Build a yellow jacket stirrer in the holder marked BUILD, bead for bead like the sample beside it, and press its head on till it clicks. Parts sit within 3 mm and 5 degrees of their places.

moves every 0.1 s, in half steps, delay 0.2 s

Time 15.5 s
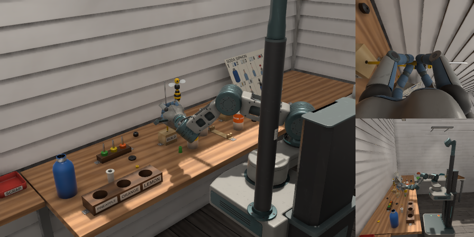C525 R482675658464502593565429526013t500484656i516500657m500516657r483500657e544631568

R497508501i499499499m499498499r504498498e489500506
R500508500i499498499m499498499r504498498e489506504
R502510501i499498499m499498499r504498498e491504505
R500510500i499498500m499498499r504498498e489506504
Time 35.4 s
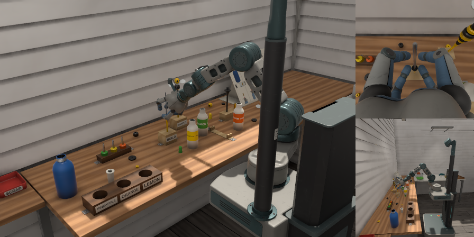C525 R481679660450564558583554512036t500472657i527500657m500527657r473500657e560596586

Ri501500500
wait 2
R518478480
R535458457
R546456431500496500500
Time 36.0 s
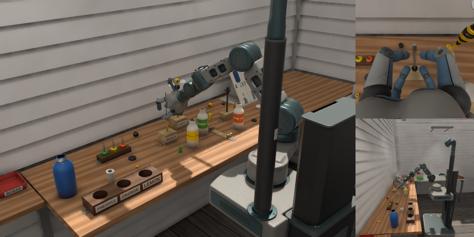C525 R481679660450564558583554512041t500470657i530500657m500530658r470500658e559596586

R545474415500494500500t500495500i505500500m500504500r496500500
R528492403500492500500
R504502399500492500500
R464510409499490502500
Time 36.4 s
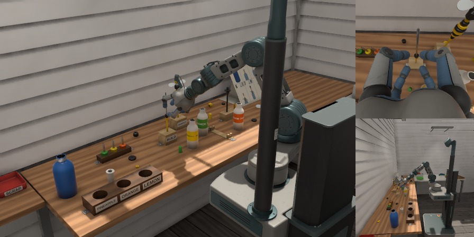C525 R489671647448564557583555514042t500470657i530500657m500531658r469500658e571588575

R429516424499490502500
R409518439500490500500
R403518447500490500500
R401518457502490501500
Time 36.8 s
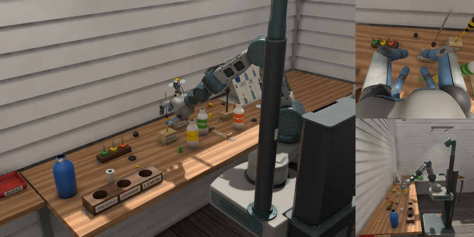C525 R483673628444563554581556520050t500465657i535500657m500534658r466500658e570586569

R398518463502488501500e429532501
R395518466501488503500
R397516467501488503500
R397516471501488503500
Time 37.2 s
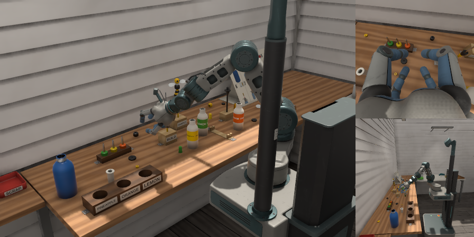C525 R462677618440562550579555526050t500465657i535500657m500534658r466500658e554592569

R395518475501488503500
R394518476501488503500
R394518478503486503500
R394518478503486503500
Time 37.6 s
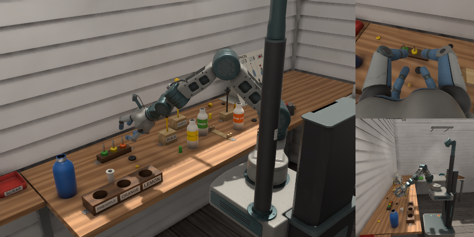C525 R439680612435561545576556533050t500465657i535500657m500534658r466500658e538599570

R395518481501488503500
R393520480501488503500
R392520482501488503500
R393518485501488503500e424556503
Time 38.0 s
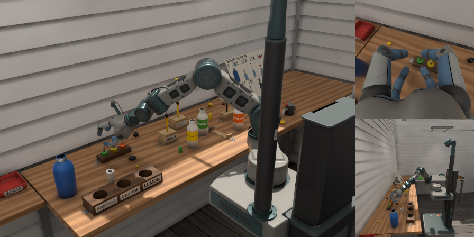C525 R416684607430560539572557540050t500465657i535500657m500534658r466500658e521608571

R393518485501490503500e426562499
R395520485503490503500
R394520483503490503500
R394522483501490503500
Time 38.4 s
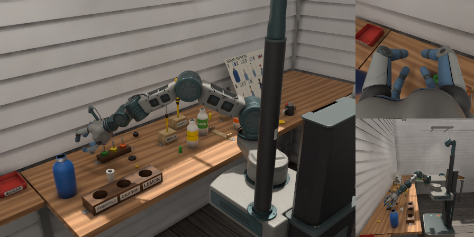C525 R393689603427559534568557546050t500465657i535500657m500534658r466500658e504619571

R397524484501490503500
R415530488501492503500
R440534493501494503500
R470538498
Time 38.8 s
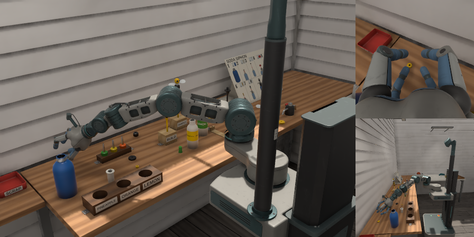C525 R370694599424559529564557552050t500465657i535500657m500534658r466500658e487633569

R492538503
R500524504
hold
hold
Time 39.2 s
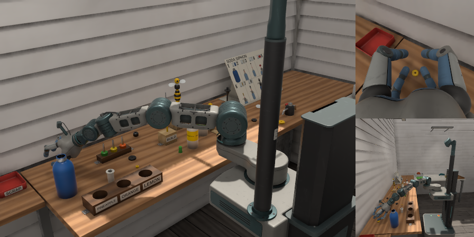C525 R362702597423558527562557553050t500465657i535500657m500534658r466500658e479642567

hold
R502514501
R504528500
R503532499
